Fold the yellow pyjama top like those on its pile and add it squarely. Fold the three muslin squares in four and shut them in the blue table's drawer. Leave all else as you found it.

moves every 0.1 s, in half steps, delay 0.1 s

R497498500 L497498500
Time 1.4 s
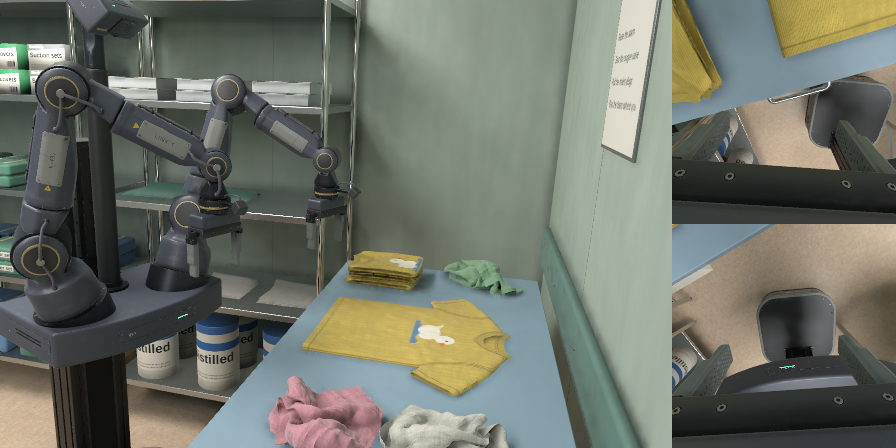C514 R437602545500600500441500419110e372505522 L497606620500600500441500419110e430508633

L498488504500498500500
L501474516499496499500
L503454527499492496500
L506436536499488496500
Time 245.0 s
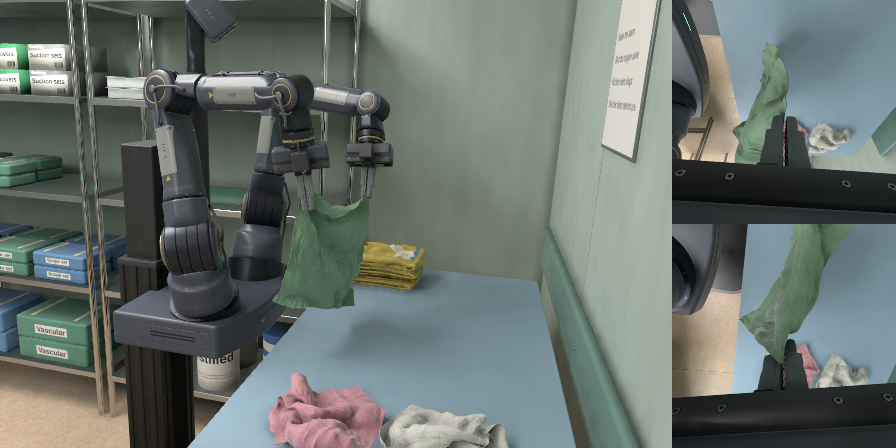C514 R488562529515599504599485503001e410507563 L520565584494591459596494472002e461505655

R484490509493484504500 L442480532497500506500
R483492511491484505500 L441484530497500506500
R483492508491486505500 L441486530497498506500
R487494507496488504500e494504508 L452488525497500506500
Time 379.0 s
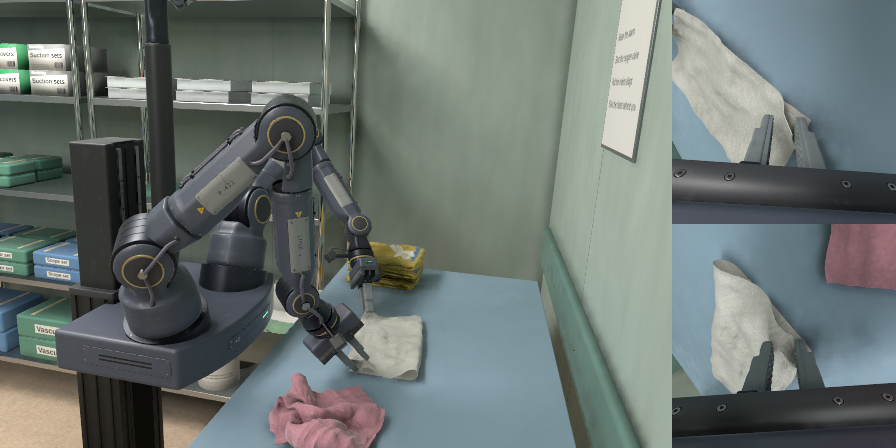C514 R518639513554576535431564467021e482517478 L526639578513578438480563575022e478539653

R464486482 L490484531e457506521
R465474483497498500500 L492474532503500500500e454500518
R472460490490492501503 L499460523508500500503e467478500
R483444499483486505500 L508446509516502499500e485454481
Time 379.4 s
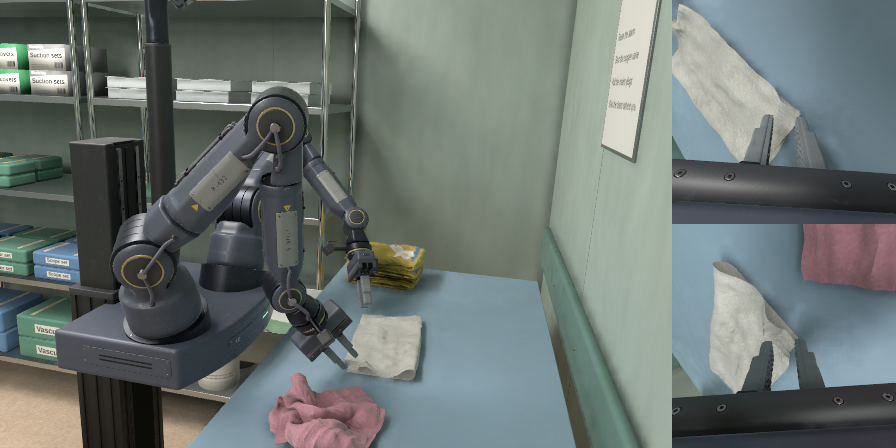C514 R511635509554577534431563465021e478514476 L525635584513579440479562576022e470539656

R493438504476482506506 L516438496521502499506e500442467
R497442506476480506500 L520442489524502500500e509444462
R497456511477480508500 L523454484523506501500e524454458
R499470517477480508500 L525466477521510502500e538466459
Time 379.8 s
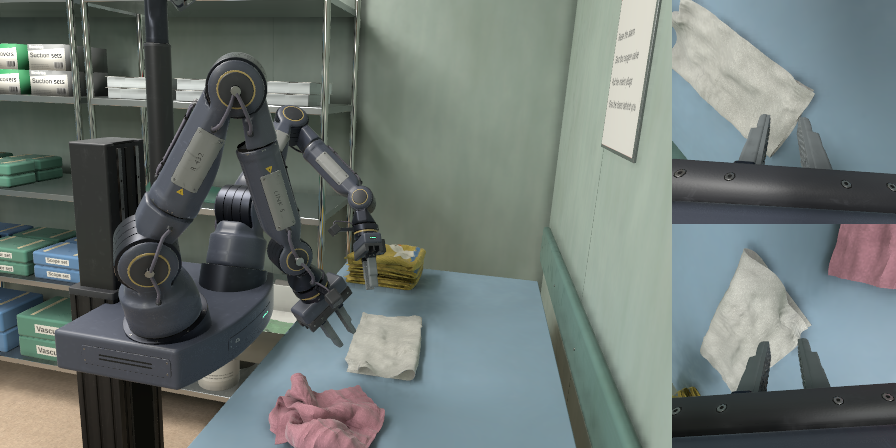C514 R510623510546584527435553446027e462501479 L529623584512587453480549585028e469528650

R502482526479478506504 L527478467520512504504
R504488534480478508500 L527484459518514505500
R507490537480480508500 L528484447518514505500
R510490543480480508500 L528486442518514505500
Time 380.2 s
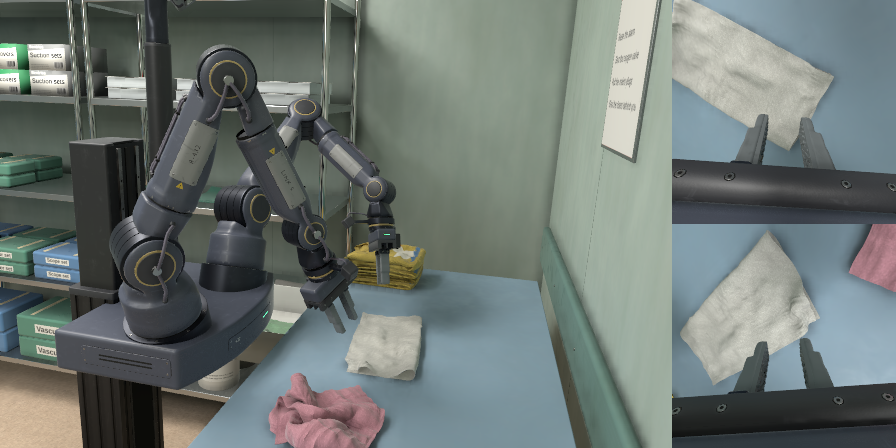C514 R511619517537591520442539428031e456498485 L535619576505594465487535593032e479523641

R512492546480478508503 L528488439518514505503
R514494547480478508500 L528492439518514505500
R514496544483480508500 L525494439518514505500
R512498546483478508500 L522496439518514508500
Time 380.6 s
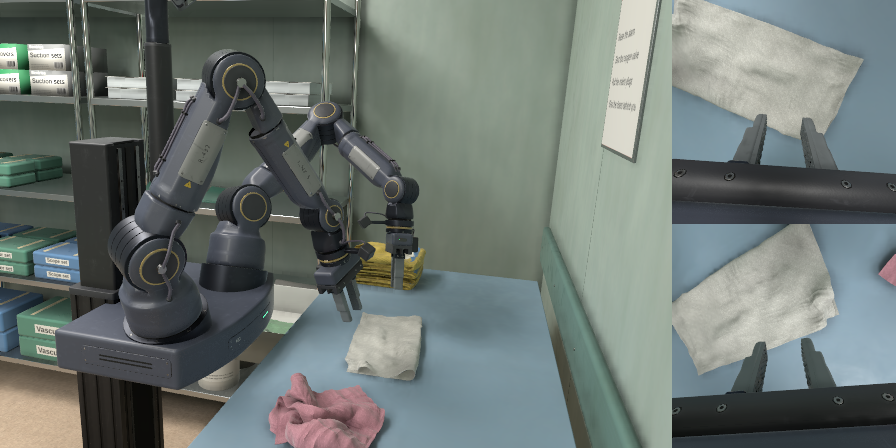C514 R514618527529595511453524415034e457499494 L542617563498598478496522598035e495524631

R514502542483478508504 L519502444518514508504
R515506543486476508500 L518506445515516508500
R517510545486474508500 L518510443515516508500
R518512546486474508500 L515516443517516509500
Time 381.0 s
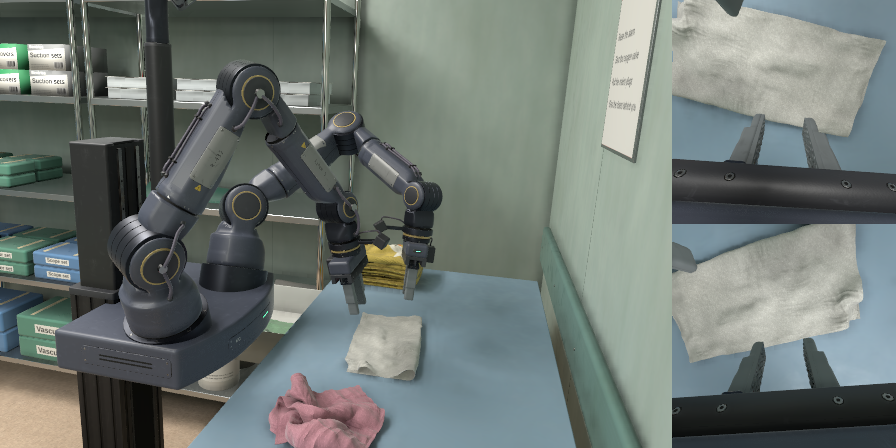C514 R518619537522597503468510406038e462503501 L547618551489599491506509599039e509530617

R515512540487478507503e536530524 L512516448514514509503
R513510532491482505500e529526517 L507514458511512506500
R508506517494490503500e517516512 L502508476506506503500
Re505508506 L498502489
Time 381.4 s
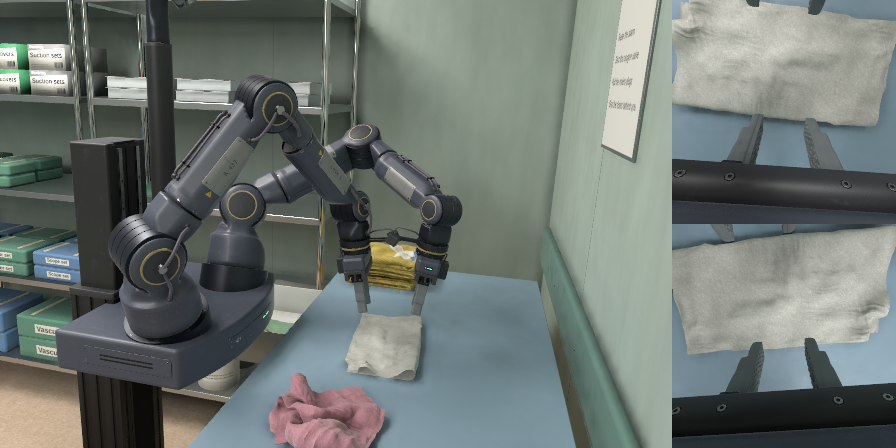C514 R521621545517598497482501402041e469509507 L550621541483599502516500599042e519536603

R497498503
L499498499
hold
hold
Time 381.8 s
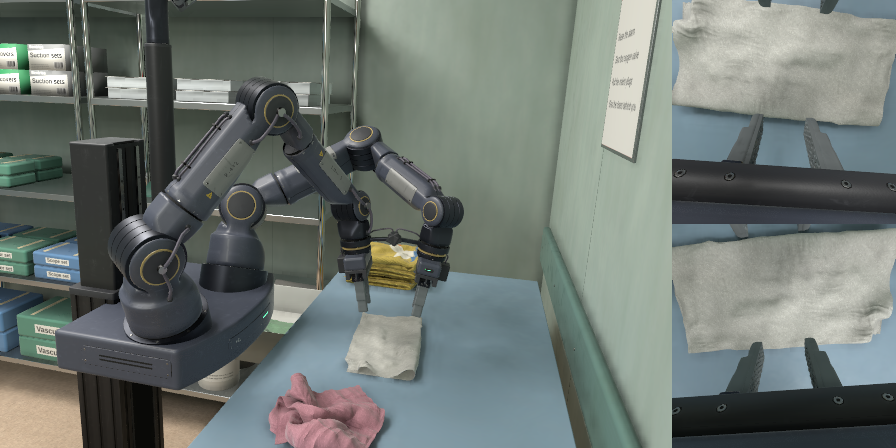C514 R521621545517598497483500401041e469510508 L550621541483598502516501599042e520537601

R500512497 L497510500
R500526497 L496526498501502499500
R503540497 L496542498
R504550499 L496552496
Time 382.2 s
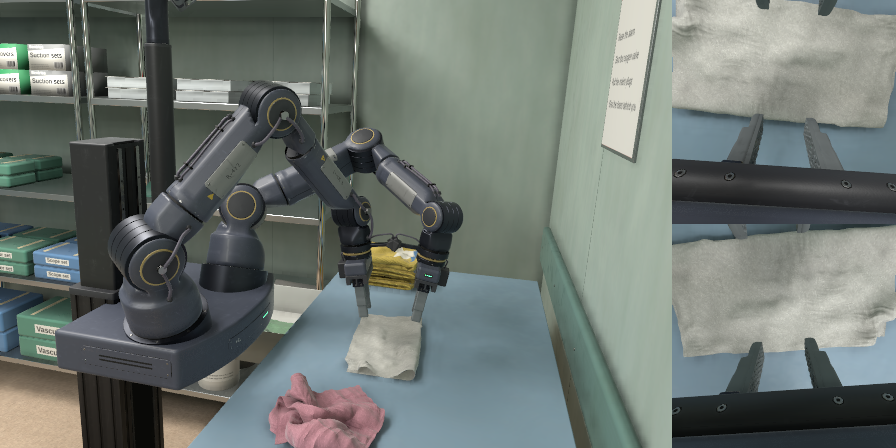C514 R522625545517598497483500401041e471511509 L550625541483598503517500599042e520539601

R504558499 L496558498
R504556499 L496556498
R503544497503498500500 L497542497
R500530497 L496530498
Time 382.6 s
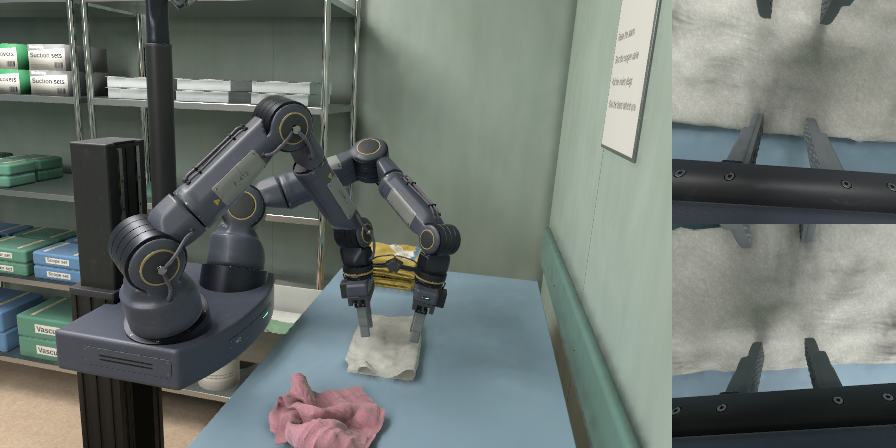C514 R523638545517598497483500401041e476518514 L549638540483598503517500599042e523545599

R499516499 L496516498
hold
L499498499
R499498499
hold
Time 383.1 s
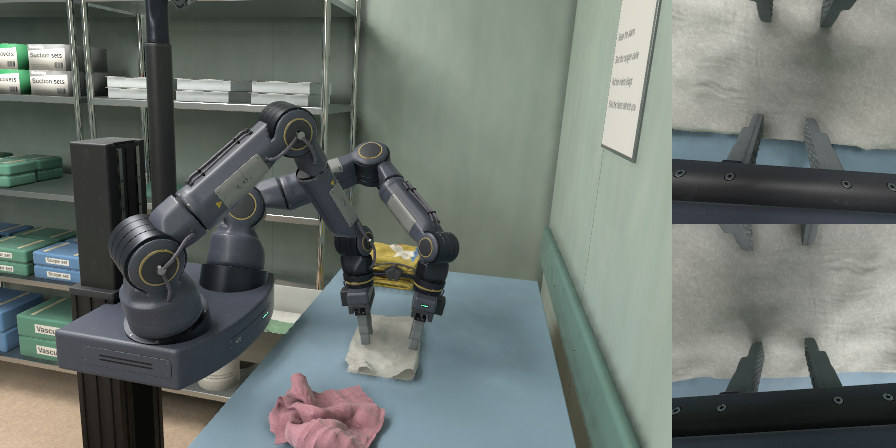C514 R523641545517599498484501401041e478520515 L549641540483599503517500599042e524547599

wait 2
R499502499 L497502500
R499504499 L497504500
R499506499 L497506500
R499506499 L497504500
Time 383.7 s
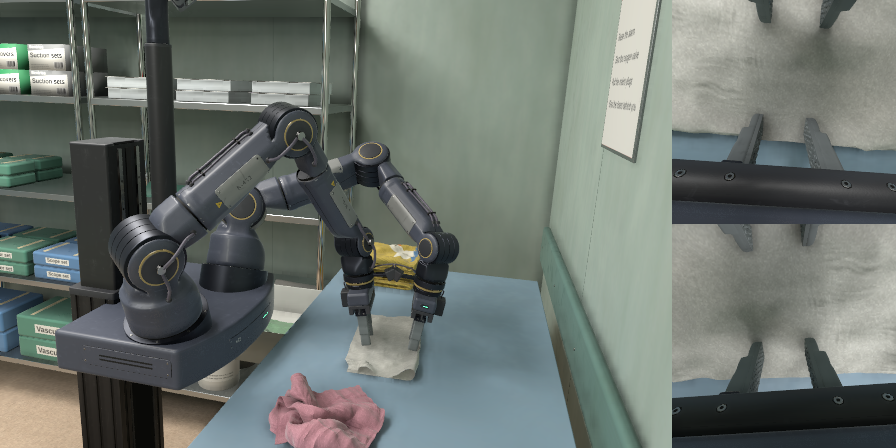C514 R524641545517599498484501401041e478521515 L549641540483599503517500599042e524547599

R499504499 L497504500
R499506499
L497504500
hold
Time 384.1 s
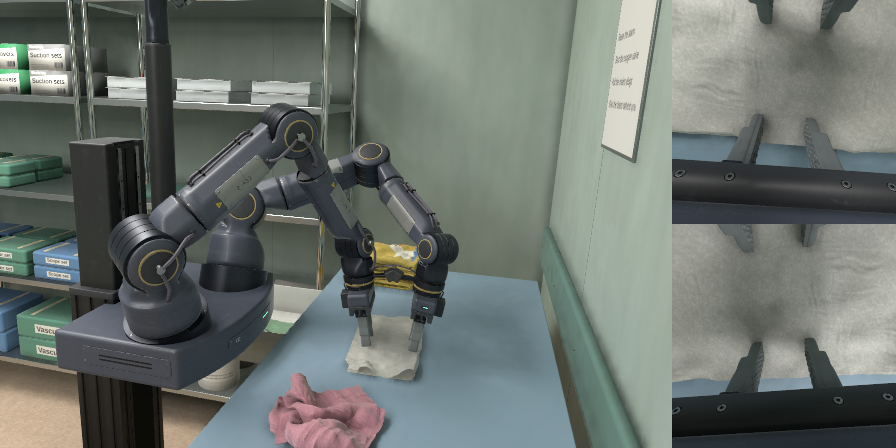C514 R524642545517599498484501401042e479521515 L549642540483599502517500599042e524547599

hold
R499504499500500500490 L497504500503502500490
R499504499500500500490 L497504500503502500490
R499504499501500499490 L497504500501500501490
R497504497501500499490
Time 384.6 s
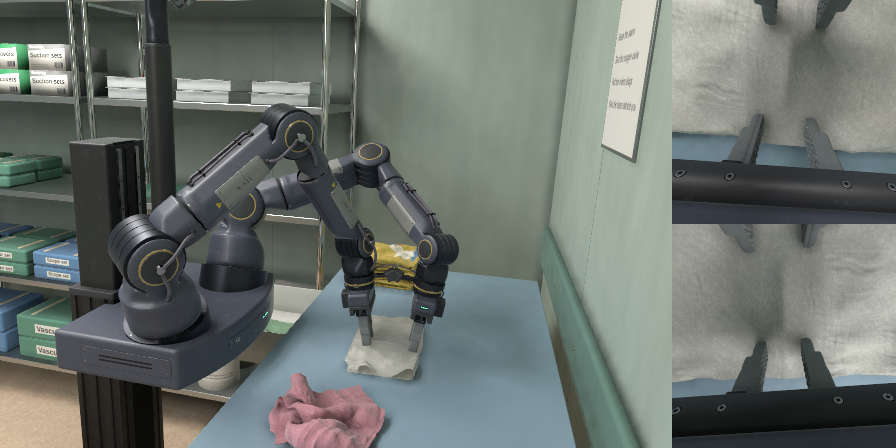C514 R524642545517599498484500401032e479522515 L549642540483599503517500598042e525547599

hold
R497504500500500500509
hold
hold
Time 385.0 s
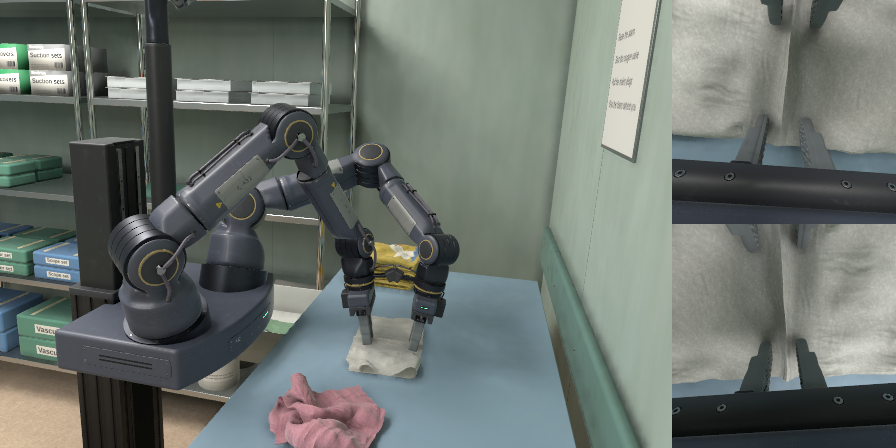C514 R524642545517598498484501401025e478521515 L549642540483598503517500599032e525548598

L494504500
hold
R497506497500500500492 L497504500500500500493
hold
R497504497500500500492
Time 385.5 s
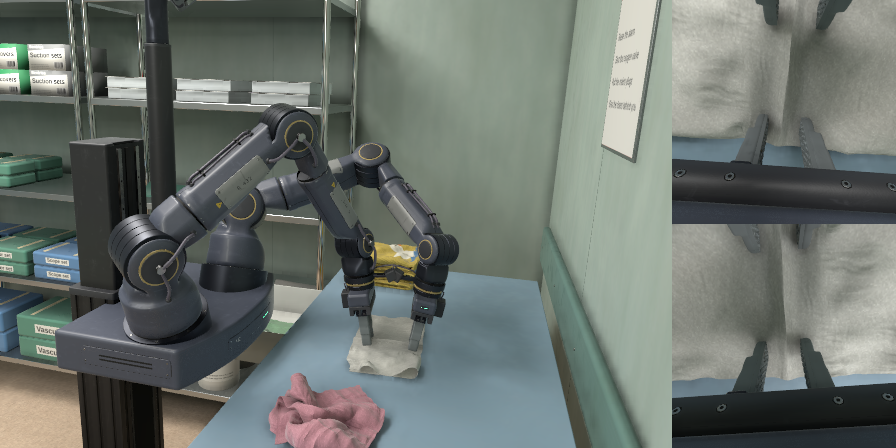C514 R524642545517598498484501401033e478521515 L549642540483599503517500599032e525547599

hold
hold
R496506498
R496506498500500500490 L494504500500500500490
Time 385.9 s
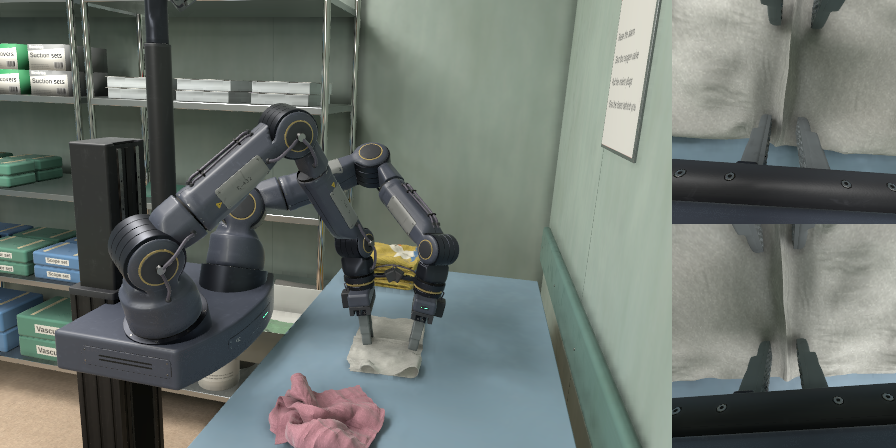C514 R524642545517598498484501401025e478522515 L549642540483599503517500599025e525548599

L494504500500500500490
R497504497 L497504500
hold
R497506497500500500493 L497504500501500501494
hold
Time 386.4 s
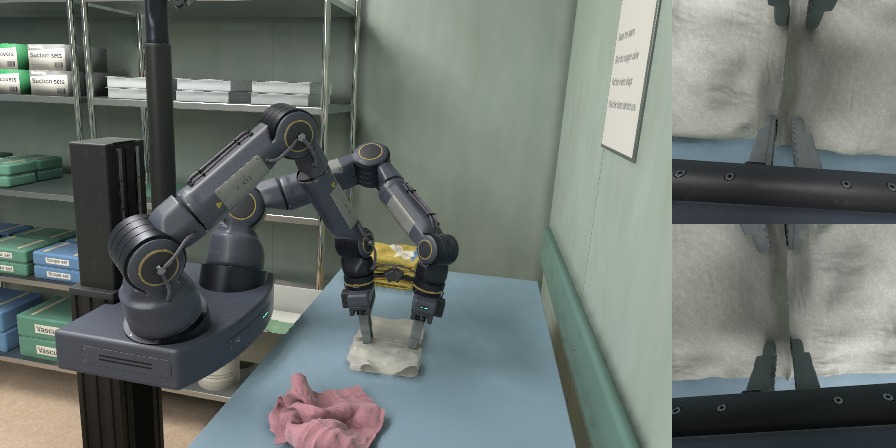C514 R524642545517598498484501401015e478521515 L549642540483599503517500599016e525547599

hold
R496504498
L496506498500500500495
R497506497 L496504498500500500495
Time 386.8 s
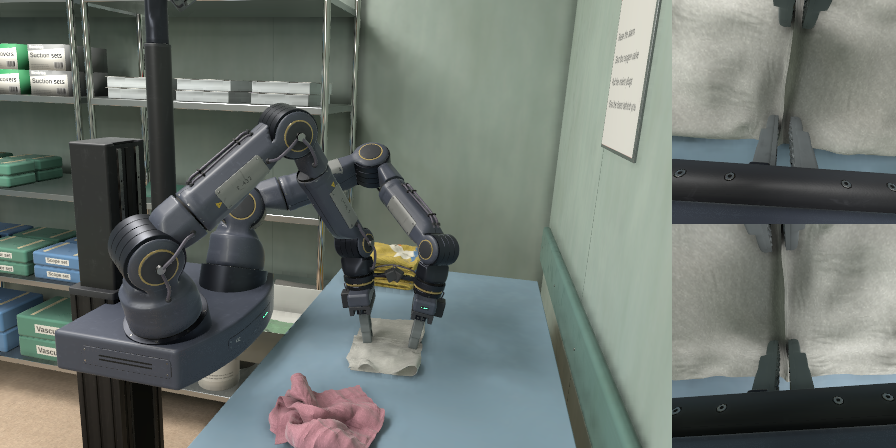C514 R524642545517598498484501401008e478521515 L549642540483598503517500599005e525548598

L497504500
hold
hold
hold
L497506500
R494504497
hold
R497506497 L497504500
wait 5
L497506500
hold
L497504500
hold
hold
L497506500
R494504497
L497504500
R496506498
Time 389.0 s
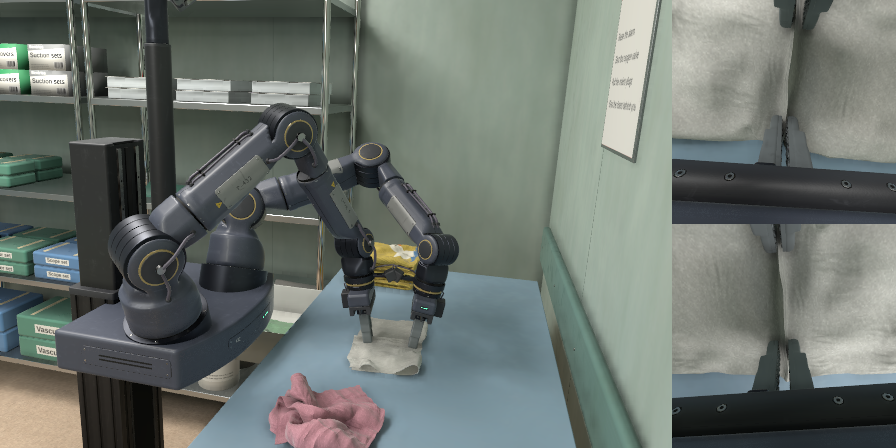C514 R524642545518598498484501401008e478521515 L549642540483598503517500599004e525547598

hold
hold
hold
L497506500
hold
hold
L497504500
hold
hold
hold
hold
L497506500
hold
L497504500
hold
hold
L497506500
hold
L497504500
hold
hold
hold
L497506500
hold
L497504500
hold
hold
hold
L497506500
hold
L497504500
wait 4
R494502497 L497502500
R494492497 L497492500
R496480498500500500495 L497478500
R497460500 L499458499
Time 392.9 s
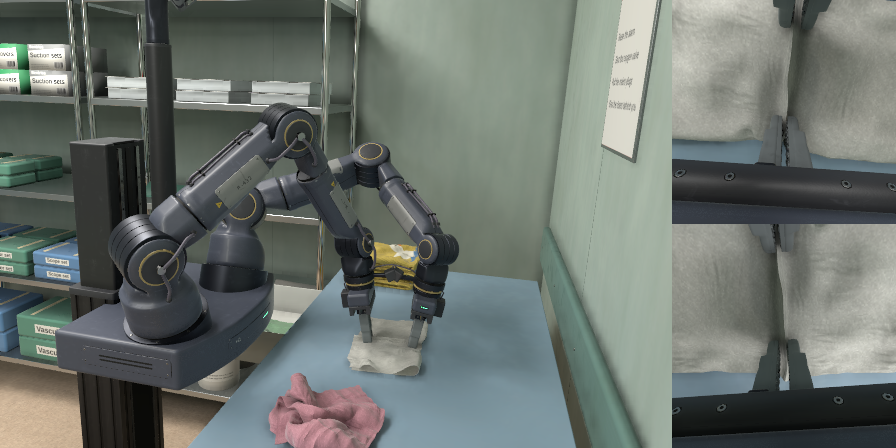C514 R524641545517598498484500401007e478521515 L549642540483598503517500599004e524547599

R499446499 L497446497
R497442497 L496440498
R496444498 L497442500
R497444500 L497444500
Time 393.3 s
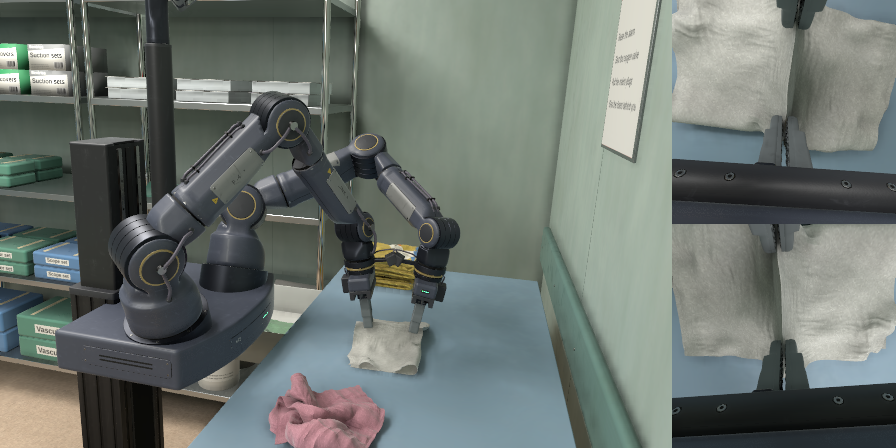C514 R524631545518598498484501401003e474515511 L549631540483598503517500599004e522541600

R497442500 L496442498
R496444498 L494444497
R494444500 L494444500
R493444501 L493444501
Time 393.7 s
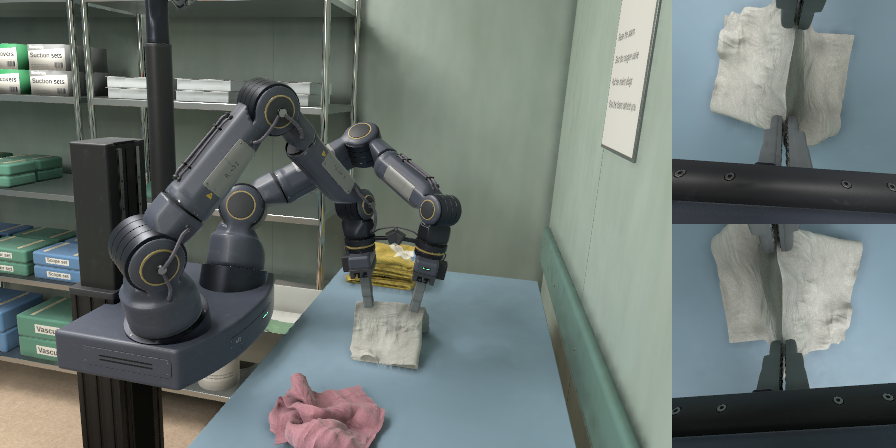C514 R524619545517598498484501401003e469509507 L548619540483598503517500599004e518534600

R493442501 L493442501
R493442501 L492442500
R492446500 L492446500e488482505
R492456500 L492456500e491488505
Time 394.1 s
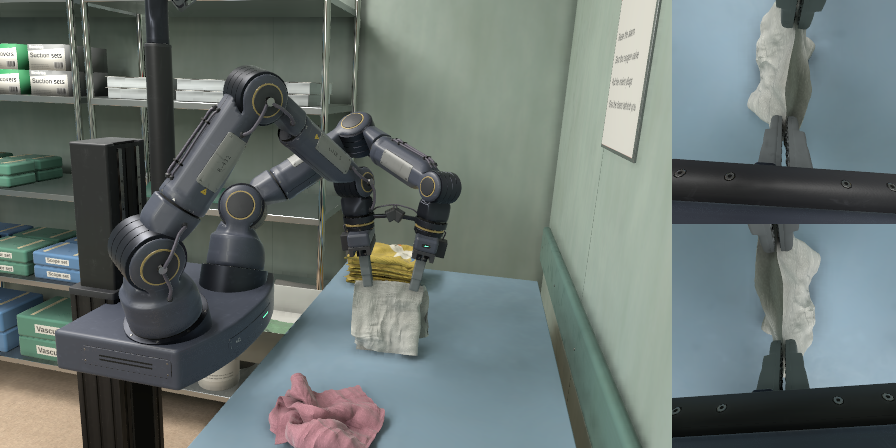C514 R523607546517598498484501401003e464505503 L547607541483598503517500599004e514528601

R494466500 L493468501
R496484501 L494484500
R497494500
L499498499
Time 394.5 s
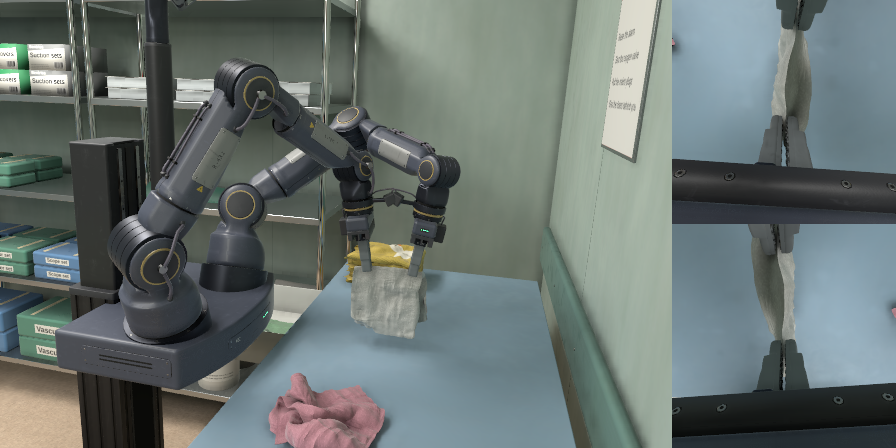C514 R522599546518598498484501401003e461502501 L546600541483598503517500599004e513526602

hold
hold
hold
hold
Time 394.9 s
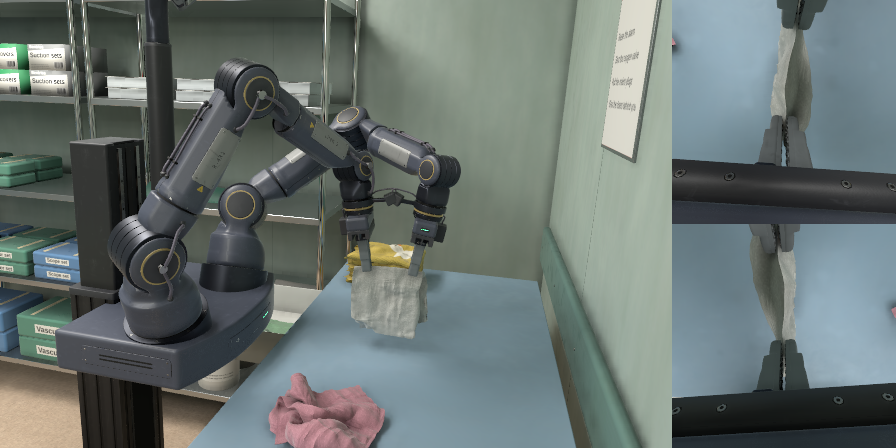C514 R522600546517598498484501401003e461502501 L546600541483598503517500599004e513526602

hold
hold
hold
hold
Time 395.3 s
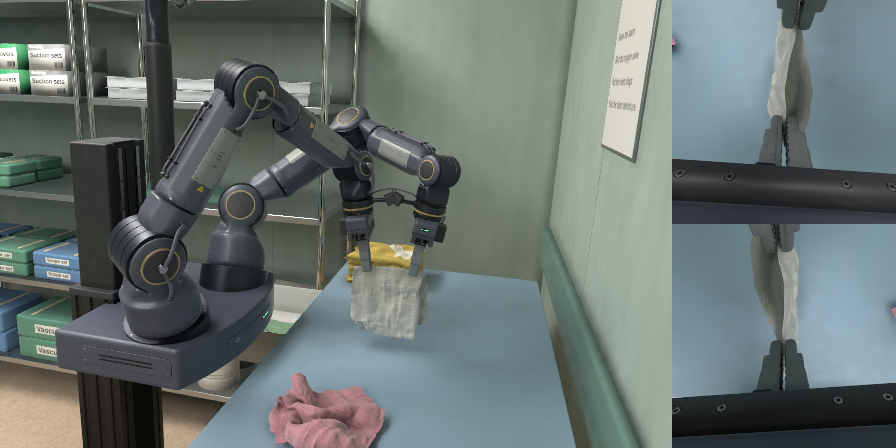C514 R522600546517598498484501401003e461502501 L546600541483598503517500599004e513526602

hold
hold
hold
hold
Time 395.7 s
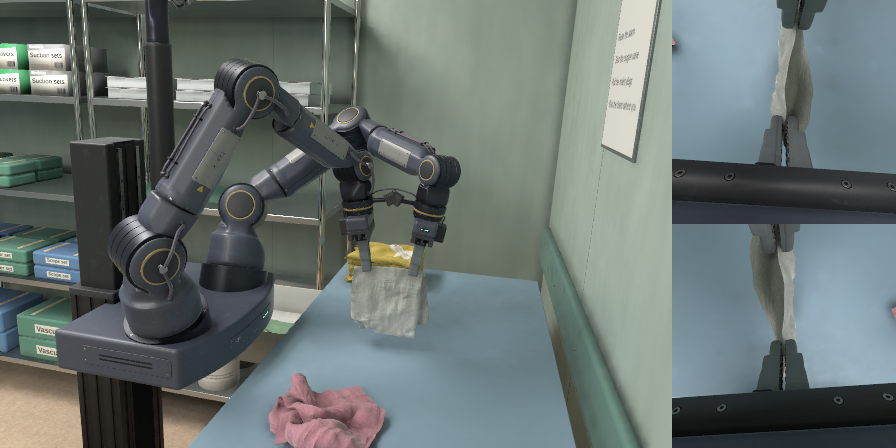C514 R522600546517598498484501401003e461502501 L546600541483598503517500599004e513526602

hold
hold
hold
hold
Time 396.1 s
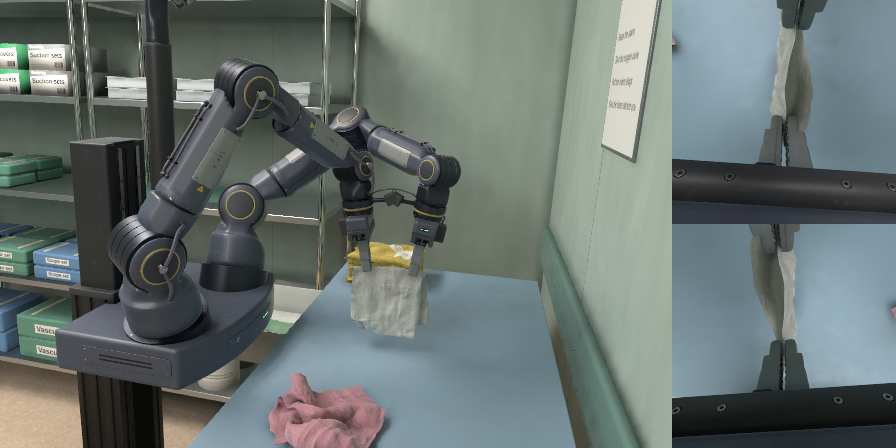C514 R522600546517598498484501401003e461502501 L546600541483598503517500599004e513526602

hold
hold
hold
hold
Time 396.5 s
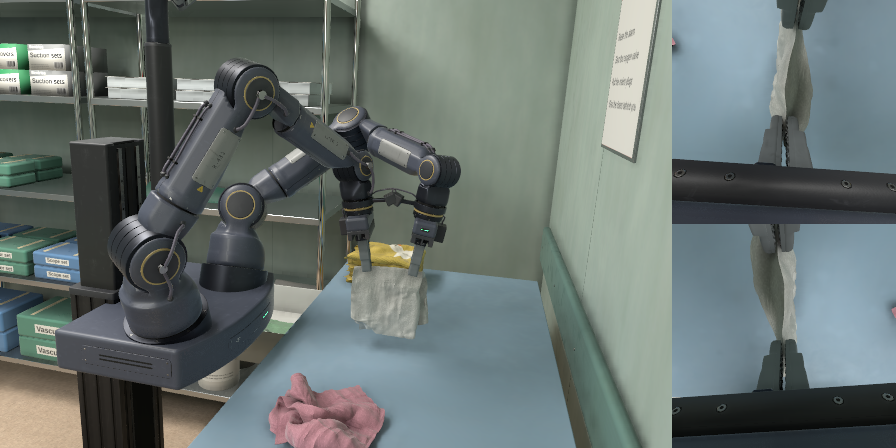C514 R522600546517598498484501401003e461502501 L546600541483598503517500599004e513526602

hold
hold
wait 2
B496506500
B489517500
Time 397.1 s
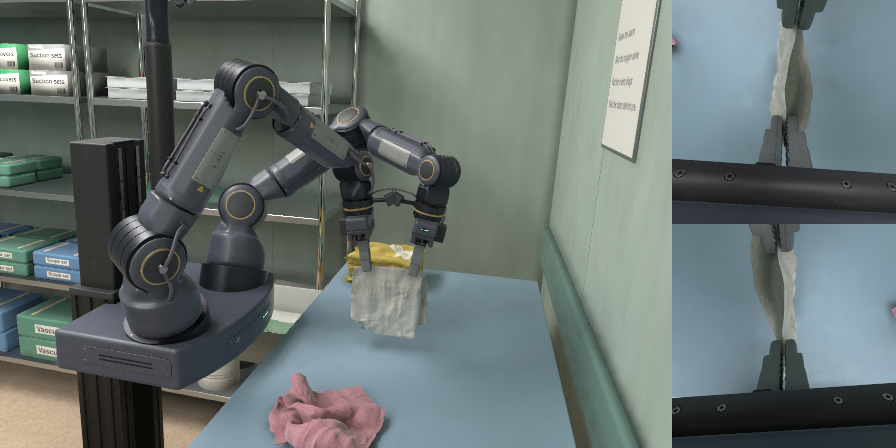C514 R522600546517598498484501401003e461502501 L546600541483598503517500599004e513526602

B481528501
L495498507499500499500 B474538501
B469544501
B465549501
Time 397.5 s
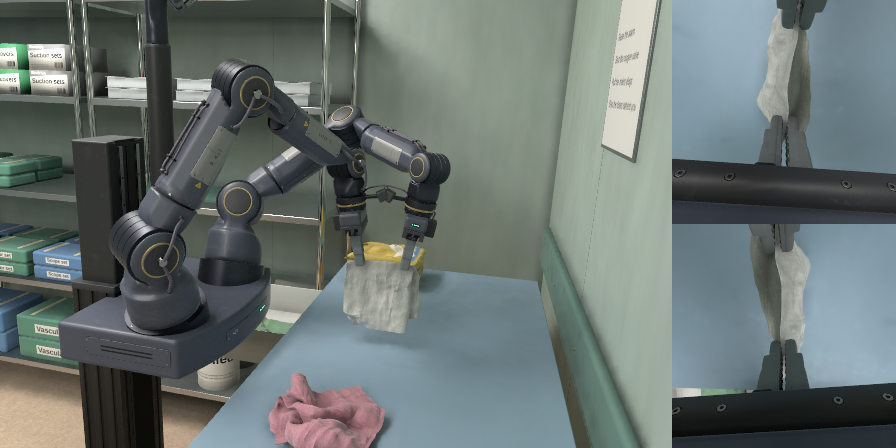C514 R517599558517598498484501401003e457502513 L542600553483598503517500599004e508526615

B466549502
B467547502
B471542501
B475536501
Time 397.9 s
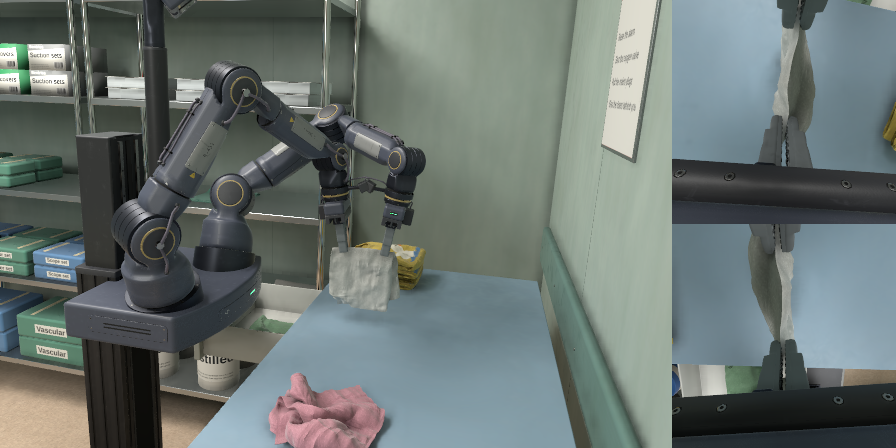C514 R508600584518598498485500401003e448502538 L533600579483599503516500599004e499526640

B481527501
B489515501
B495506500
B490504500
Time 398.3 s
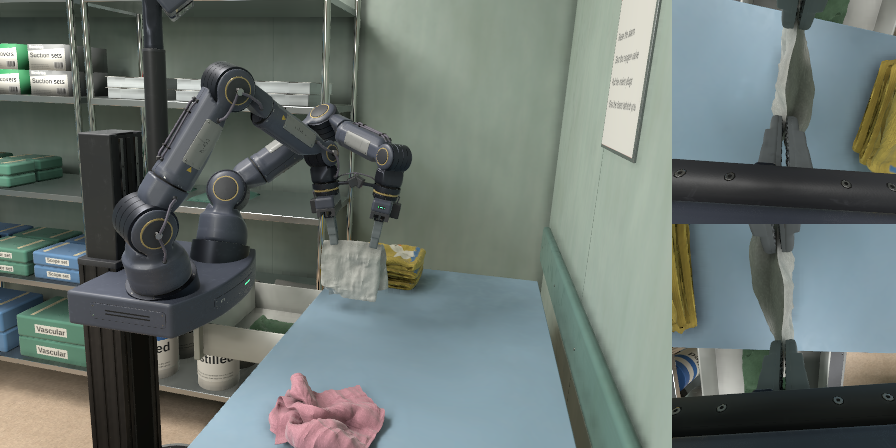C514 R503600598518598498485500401003e443502552 L528600593483599503516500599004e494526654

B478509500
B464515500
B455519500
B448522500
